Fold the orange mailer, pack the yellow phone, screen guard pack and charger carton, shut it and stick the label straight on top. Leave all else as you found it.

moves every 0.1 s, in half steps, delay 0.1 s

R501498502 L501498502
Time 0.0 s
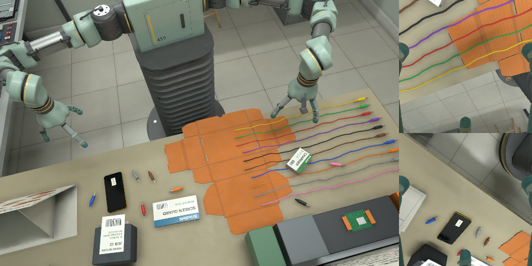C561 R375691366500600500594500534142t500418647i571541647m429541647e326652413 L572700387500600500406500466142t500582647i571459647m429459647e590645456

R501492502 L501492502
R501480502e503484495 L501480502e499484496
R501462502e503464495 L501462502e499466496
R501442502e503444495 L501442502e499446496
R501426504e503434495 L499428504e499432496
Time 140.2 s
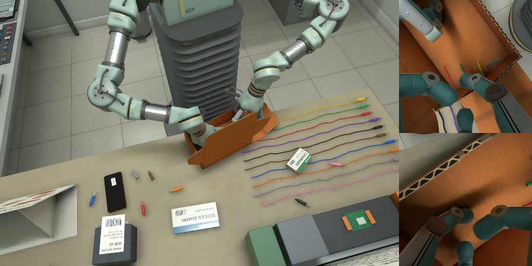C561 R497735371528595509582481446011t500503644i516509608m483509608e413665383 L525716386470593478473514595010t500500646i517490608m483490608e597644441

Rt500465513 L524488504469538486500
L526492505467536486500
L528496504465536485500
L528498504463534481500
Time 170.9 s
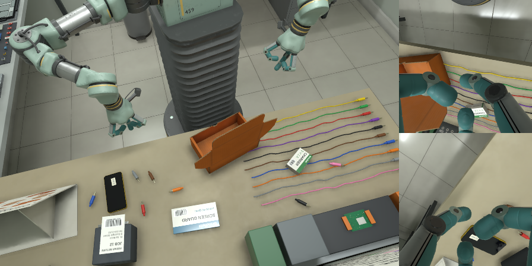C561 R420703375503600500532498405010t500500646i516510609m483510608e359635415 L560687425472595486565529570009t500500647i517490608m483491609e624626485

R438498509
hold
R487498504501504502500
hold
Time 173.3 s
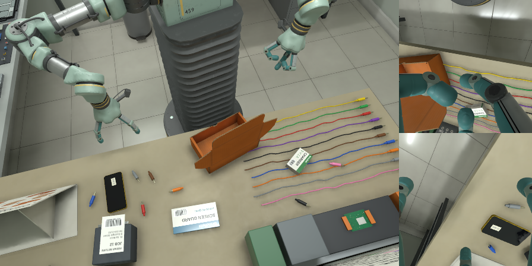C561 R412703376500600500525500403142t500419647i569540647m431540647e356635419 L561687425472595486565529571009t500500647i517490608m483491609e624626486

Rm498501500
Rm499501500 B506498501
B517494502
B531489503
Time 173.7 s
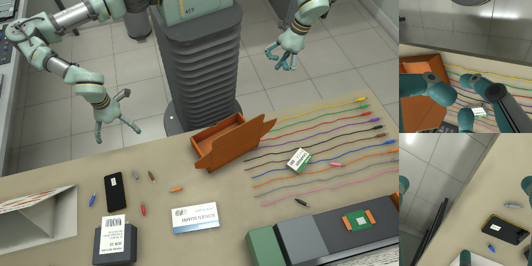C561 R412702376500600500525500403142t500418647i570541647m429541647e356635419 L561687425472595486565529570009t500500647i517490608m483491609e624626485

B541485504
B546483505
B545483505
B539485504
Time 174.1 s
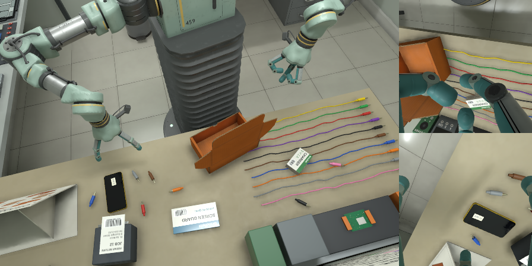C561 R414703356500600500526500403142t500418647i570541647m429541647e358635401 L563687407472595486564529571009t500500647i517490608m483491609e625626471

L498494513498500499500 B527490503
B512496502
hold
hold
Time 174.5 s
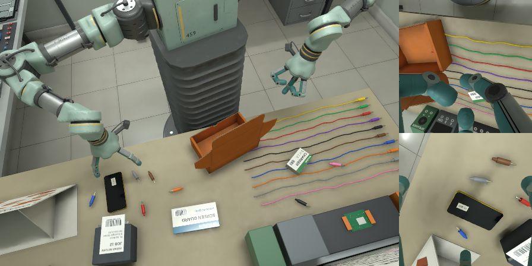C561 R415703346500600500527500404142t500418647i570541647m429541647e359634389 L563687399473595486563529572009t500500647i517490608m483491609e626626461

hold
hold
hold
hold
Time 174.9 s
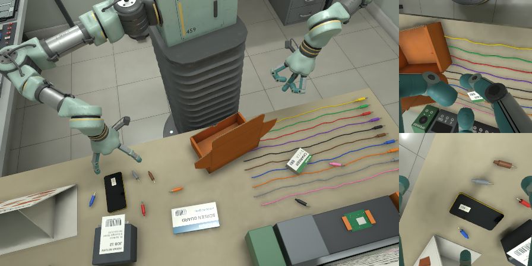C561 R416703347500600500527500404142t500418647i570541647m429541647e359635389 L563687399473595485563529572009t500500647i517490608m483491609e625626461

hold
hold
hold
hold
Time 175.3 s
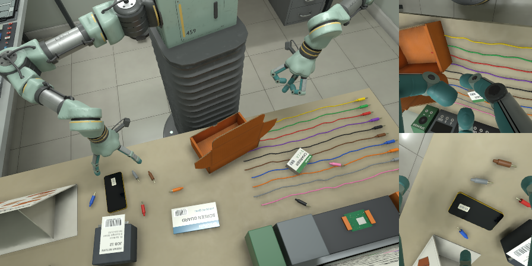C561 R415703347500600500527500404142t500418647i570541647m429541647e359635389 L563687399473595485563529572009t500500647i517490608m483491609e626626461

hold
hold
R495506495t500508500i493496500m507496500
R487516491t500512500i490494500m511494500
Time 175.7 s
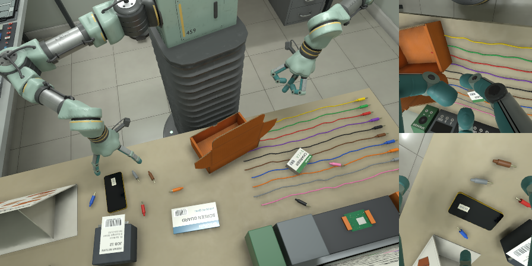C561 R416703347500600500527500404142t500418647i570541647m429541647e359635389 L563687399473595486563529572009t500500647i517490608m483491609e625626461

R481526485t500511500i490494500m510494500
R478534479500498500500t500508499i491495499m509495499
R474540474t500506500i491495500m510494500
R470546469t500505500i491495500m510494500
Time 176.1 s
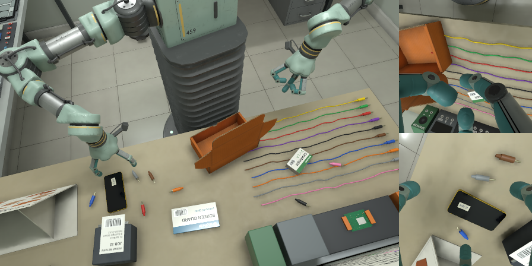C561 R413707344500600500527500404118t500432647i557533647m442533647e359635389 L563687399473595485563529572009t500500647i517490608m483491609e626626461

R468552468t500506500i496497500m504497500
R465556466498498501500t500507500i496498500m503498500
R466558468t500499500i498499500m502499500
R468560469t500500501i492496500m508496500
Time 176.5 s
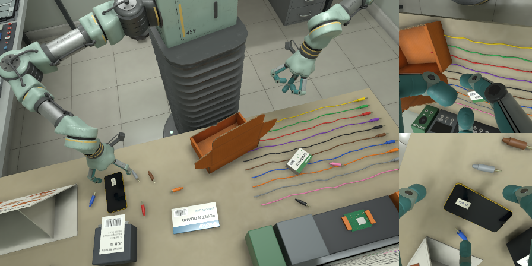C561 R407716338500600501528500404102t500439647i550529647m449529647e360637387 L563687399473595485563529572009t500500647i517490608m483491609e626626461

R474558474t500503500i499500500m501500500
R479556479t500502500i499499500m501500500
R484552486t500504499i503501500m497502500
R489548491i502501500m498501500
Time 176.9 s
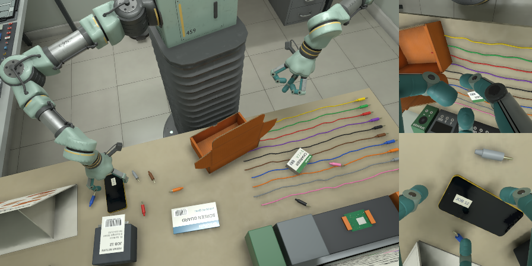C561 R404724335500600500528500404098t500440647i548528647m452528647e362639385 L563687399473595485563529572009t500500647i517490608m483491609e626626461

R495540495
R498534499
R498534501
R499532502
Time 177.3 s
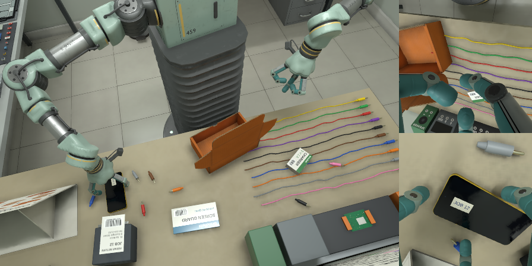C561 R403731334500600500528500404098t500442647i549529647m451529647e363641384 L563687399473595485563529572009t500500647i517490608m483491609e626626461

R501524502
hold
R501504502
hold
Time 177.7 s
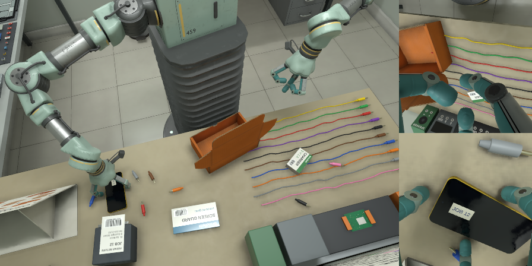C561 R403735333500600500528500404098t500442647i550529647m451528647e364642383 L563687399473595485563529572009t500500647i517490608m483491609e625626461

hold
Rt500504500i497498500m504498500
Rt500512500i490494500m510494500
Rt500512500
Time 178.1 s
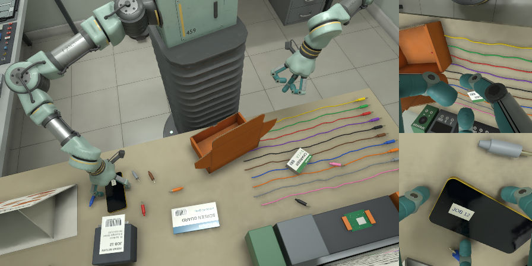C561 R403735334500600499528499404096t500444647i549528647m451528647e364642383 L563687399473595485563529572009t500500647i517490608m483491609e626626461

Ri490494500m511494500
Rt500510500i490494500m511494500
Rt500501500i498499500m502499500
Rt500504499i494497499m506497499
Rt500506499i490494499m510494499
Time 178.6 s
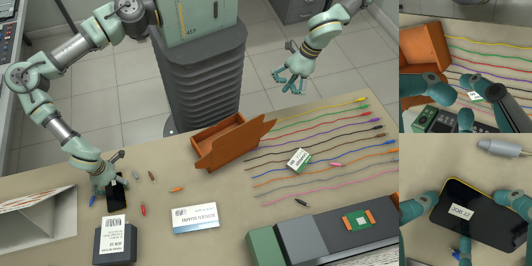C561 R403735334500600500528499404077t500455646i541524647m458524647e364642383 L563687399473595485563529572009t500500647i517490608m483491609e626626461

hold
Ri490495499
Rm509495499
Rt500506499
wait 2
R499496504
R499494502
R499490502
R501488502
R501488502
hold
R501492502
